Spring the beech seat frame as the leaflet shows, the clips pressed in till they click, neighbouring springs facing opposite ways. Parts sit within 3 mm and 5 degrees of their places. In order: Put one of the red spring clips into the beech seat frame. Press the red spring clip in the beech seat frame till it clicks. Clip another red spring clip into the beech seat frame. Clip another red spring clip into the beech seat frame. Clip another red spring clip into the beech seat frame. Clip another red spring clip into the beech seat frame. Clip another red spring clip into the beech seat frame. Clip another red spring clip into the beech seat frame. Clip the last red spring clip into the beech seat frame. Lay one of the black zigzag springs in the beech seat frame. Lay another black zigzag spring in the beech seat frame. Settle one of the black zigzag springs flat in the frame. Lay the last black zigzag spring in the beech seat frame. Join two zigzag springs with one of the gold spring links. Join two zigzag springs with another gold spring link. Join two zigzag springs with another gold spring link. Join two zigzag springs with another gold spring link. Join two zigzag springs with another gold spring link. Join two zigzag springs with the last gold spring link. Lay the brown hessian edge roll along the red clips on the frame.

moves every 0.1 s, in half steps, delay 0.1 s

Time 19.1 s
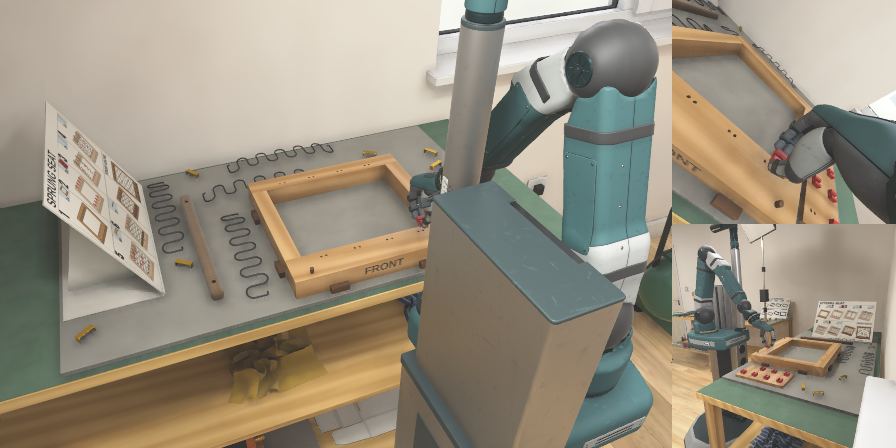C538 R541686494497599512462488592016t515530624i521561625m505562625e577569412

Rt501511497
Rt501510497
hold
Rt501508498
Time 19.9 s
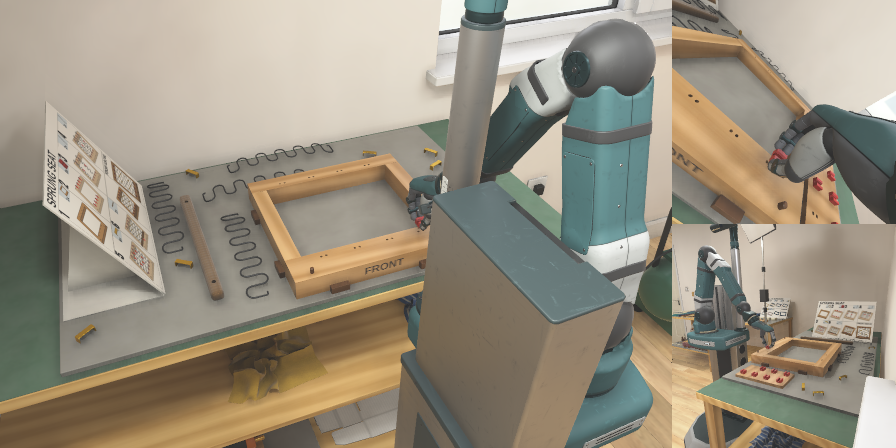C538 R540687494496599513462487592016t515530624i521561625m504562625e577569412

R500512500498504502500t501511497i500493498m500497499
R502516500
R502514500498502500500
R500508500t501509497i499494498
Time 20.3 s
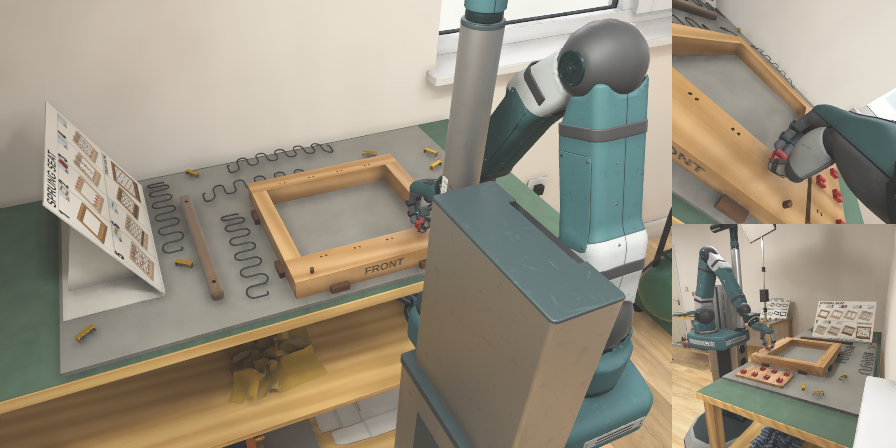C538 R541689494495599511464488592016t515531624i521561625m504562625e576569414

hold
Rt501509498
Rt502510497
R500500500t502515496i500491497m500496499
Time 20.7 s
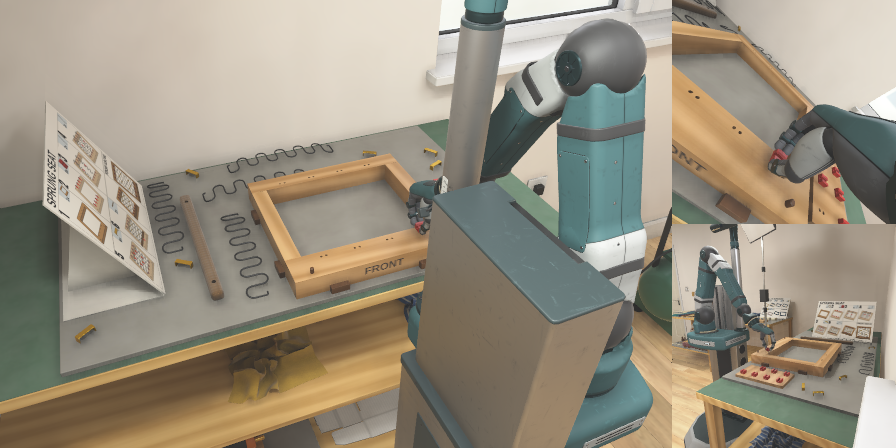C538 R540690494495599511464488593016t515530624i521561625m504562625e576569415

R500506500t503523492i500486495m500493498
R500510500t503526490i499483493m500492497
R500512500t503526490
R500514500
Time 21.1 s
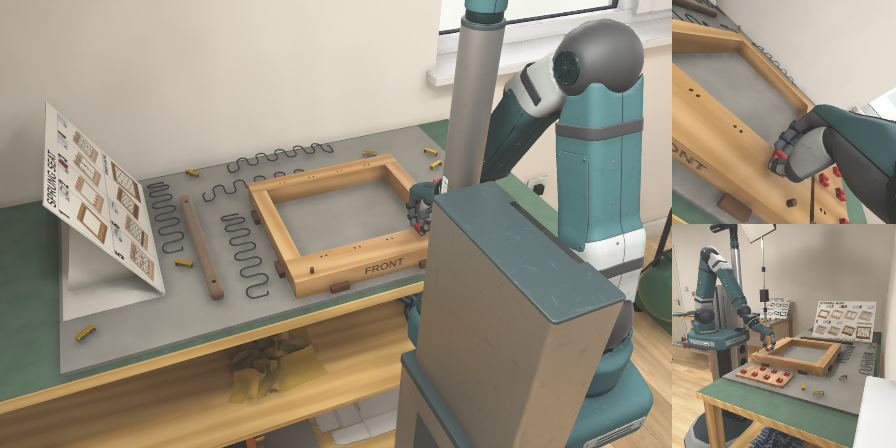C538 R540691494495599511464488592014t516531624i521561625m504561625e575570416

hold
hold
R500510500t502520494i500487496m500494498
R500506500t501507498i500496499m500498499
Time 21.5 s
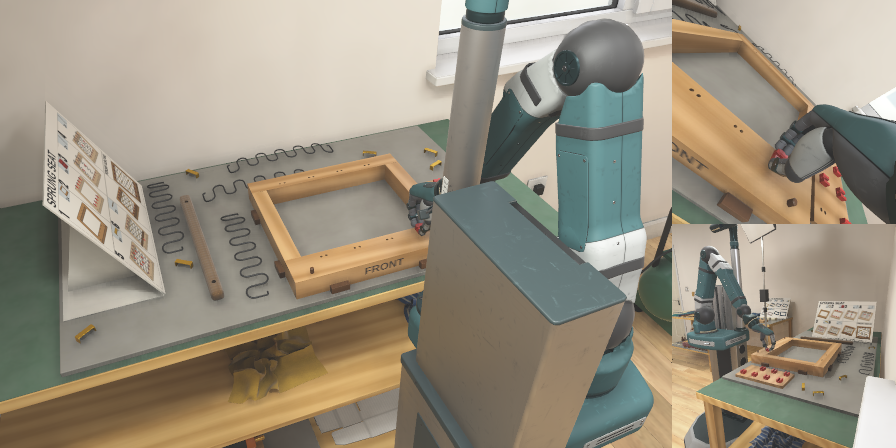C538 R540691494495599511464488593014t515532624i520561625m504561625e575570416

R500504502498502500500t500499500i500501500m500501500
R500500502t500497500i500503500m500503500
R500494504494500498500t500497500i500503500m500503500
R500486506490500495500
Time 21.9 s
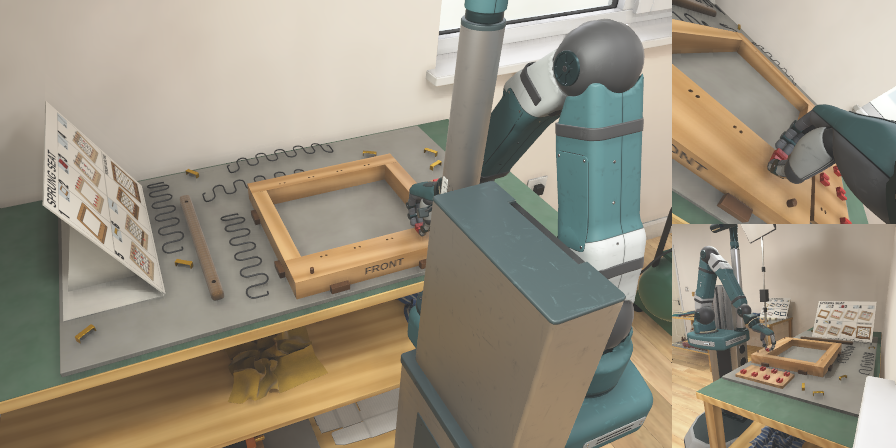C538 R540691494495599510464489593019t515529624i520563625m504563625e575570416

R500482508486500493500t500499500
R500482508488500495500
R500488504492500496500m500501500
hold
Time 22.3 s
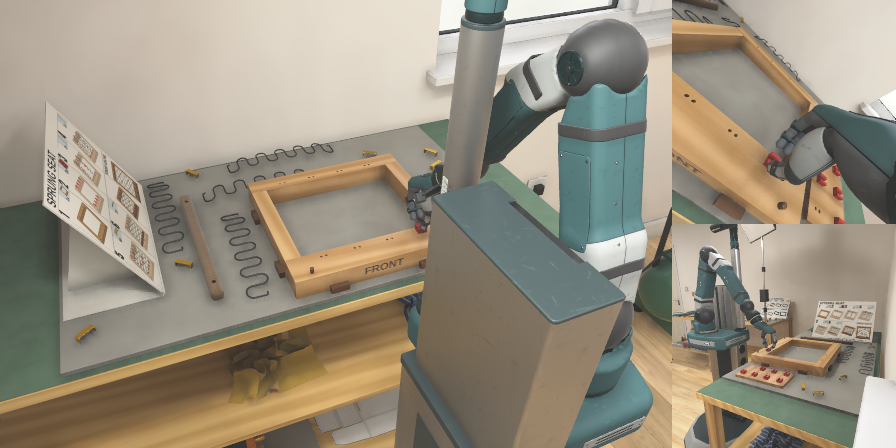C538 R541687495499600501464499593022t515528624i520565625m504565625e576569414

Ri501501500m500502500
Rt500499500
Rt500504500i501496500m500495500
R500500500m500495500
hold
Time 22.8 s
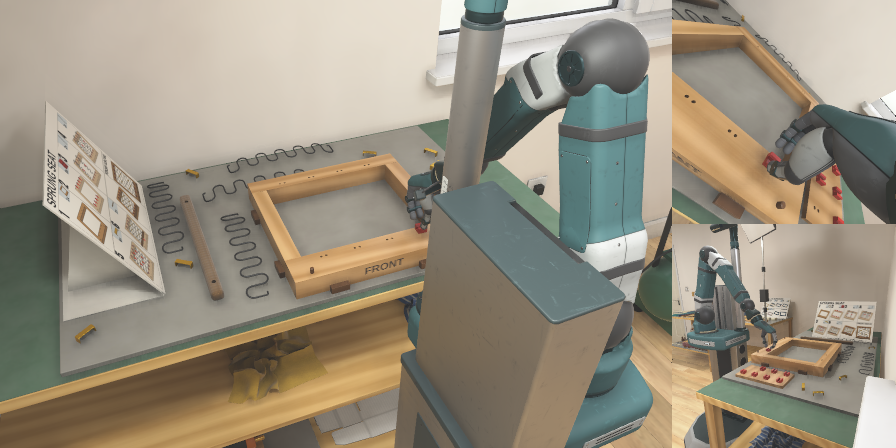C538 R541687495500600500464500593020t515529624i521564625m504564625e576569414

Rt500503500i500495500m500495500
Rt500503500i500495500m500495500
Ri500495500
Rt500503500i500495500m500495500
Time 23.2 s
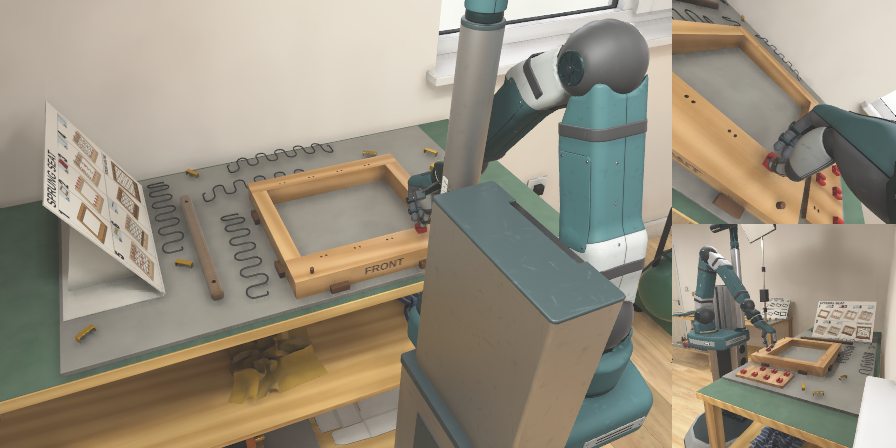C538 R541687495500600500464500593010t516533624i521558625m504558625e576569414

Rt500503500i500495500m500495500
Rt500503500i500495500m500495500
Rt499503501i500495500m500496500
Rt499503501i500497500
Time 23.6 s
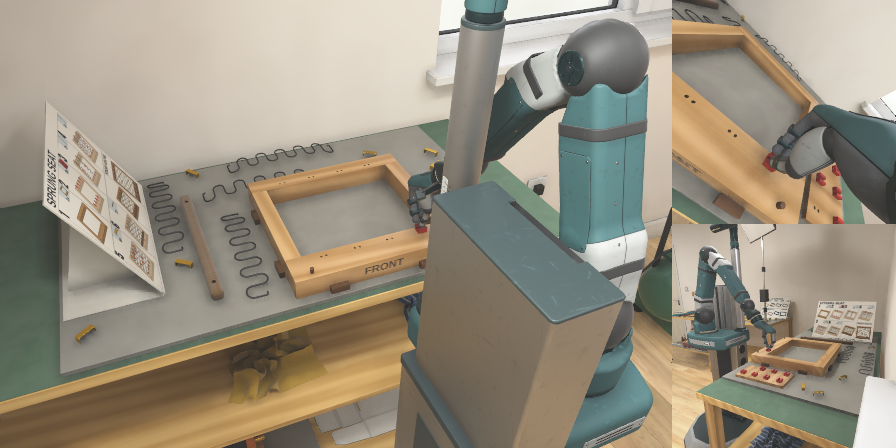C538 R541687495500600500464500593002t516536624i521553626m504553625e576569414

Rt500504500
Rt500506500
Rt501507498i500495498m501497499
Rt502516494i499490495m501494497
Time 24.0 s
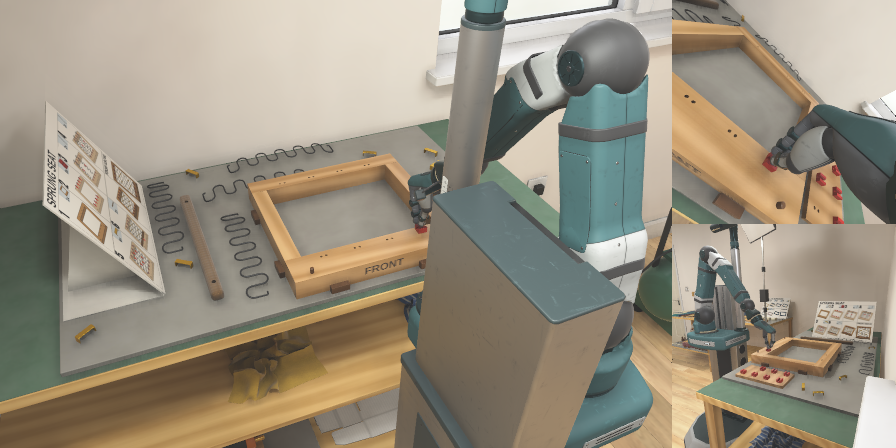C538 R541687495500600500464500593000t515540625i521551626m504551625e576569414

Rt501513495i499491496m501496498
Rt501506498i499498499m500499500
R500504500t501502499i500502500m500501501
R500510500
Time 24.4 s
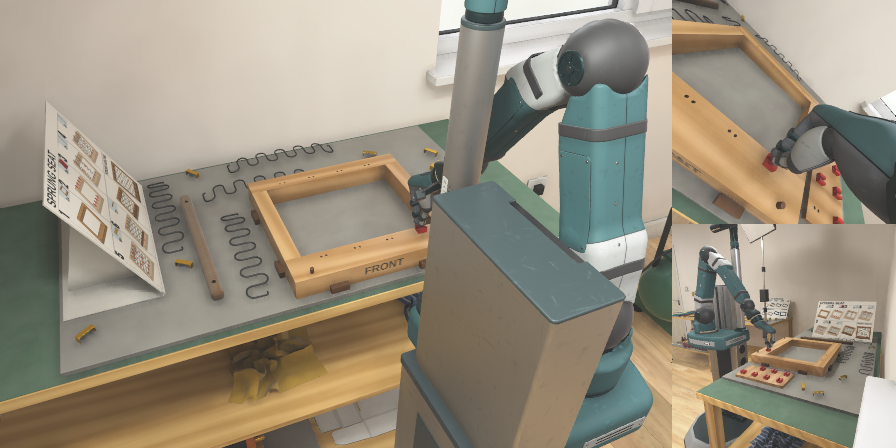C538 R541687495500600500464500593000t514540624i521548625m505549625e576569414

R500514500
R500514500t501508497i500499499m500499499
R500514500t503518493i500492496m500495497
R500514500t504527487i499486492m500492495
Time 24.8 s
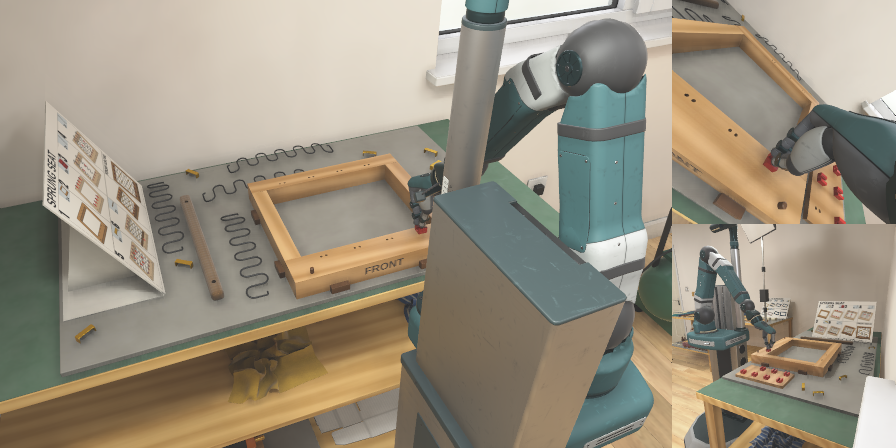C538 R540688495500600500464500593000t513539624i521547625m505549625e576569415

hold
Ri499489493m501494497
Rt504523488i501488493m501495497
R500510504t503513493i503495496m500501499
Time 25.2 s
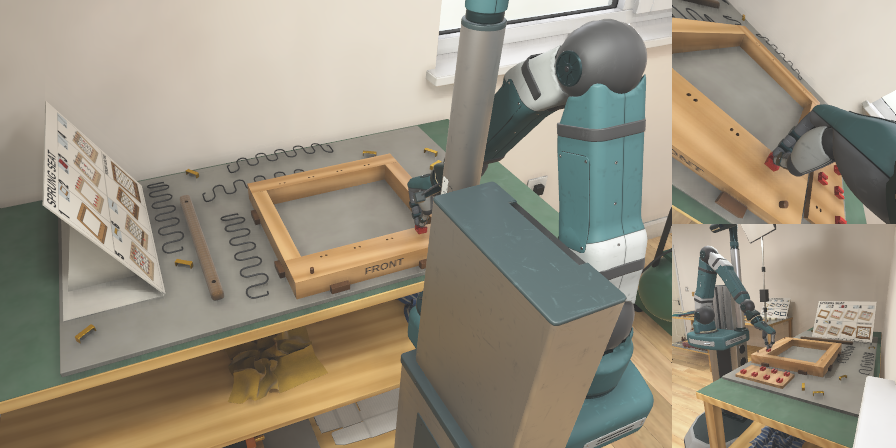C538 R540688494500600500464500593000t512541623i517548624m504547624e576570415

R502508502t502494499i505510501m499515503
R502504502t501479501i505522503m499520503
R500500500t501477502i503521503m498522503
R500490500t500482502i501521502m500519502
